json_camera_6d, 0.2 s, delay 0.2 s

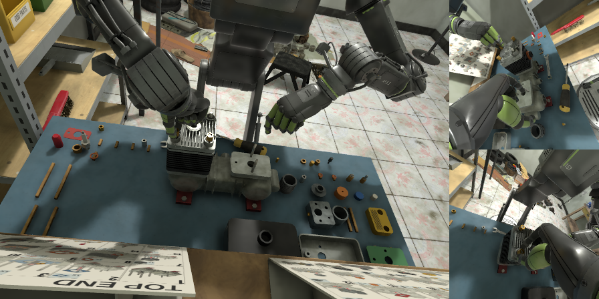R -100 -42 601, -18 65 74, 34 -67 66, 2, tips 15 34 124, 16 59 126, 6 44 74, -10 40 66, -22 39 59. L 144 -53 728, -18 64 75, 94 -12 32, 39, tips 15 -10 124, 15 -84 125, 7 -43 74, -10 -40 66, -21 -39 60. Base. Camera 662, 18 -65 -74
{"right": {"position": [-0.100, -0.042, 0.601], "rotation": [-0.924, -0.369, 0.101, 0.339, -0.669, 0.661], "gripper": 0.002, "thumb": [0.015, 0.034, 0.124], "index": [0.016, 0.059, 0.126], "middle": [0.006, 0.044, 0.074], "ring": [-0.010, 0.040, 0.066], "little": [-0.022, 0.039, 0.059]}, "left": {"position": [0.144, -0.053, 0.728], "rotation": [-0.295, -0.757, 0.583, 0.939, -0.116, 0.324], "gripper": 0.039, "thumb": [0.015, -0.010, 0.124], "index": [0.015, -0.084, 0.125], "middle": [0.007, -0.043, 0.074], "ring": [-0.010, -0.040, 0.066], "little": [-0.021, -0.039, 0.060]}, "base": [0.000, 0.000, 0.000]}

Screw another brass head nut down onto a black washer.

{"right": {"position": [-0.100, -0.042, 0.600], "rotation": [-0.611, -0.660, 0.437, 0.772, -0.374, 0.514], "gripper": 0.000, "thumb": [0.017, 0.051, 0.119], "index": [0.019, 0.041, 0.119], "middle": [0.007, 0.044, 0.069], "ring": [-0.010, 0.040, 0.061], "little": [-0.020, 0.040, 0.055]}, "left": {"position": [0.144, -0.053, 0.728], "rotation": [-0.295, -0.757, 0.583, 0.939, -0.116, 0.325], "gripper": 0.039, "thumb": [0.015, -0.009, 0.125], "index": [0.015, -0.084, 0.125], "middle": [0.007, -0.043, 0.074], "ring": [-0.010, -0.040, 0.065], "little": [-0.021, -0.039, 0.060]}, "base": [0.000, 0.000, 0.000]}
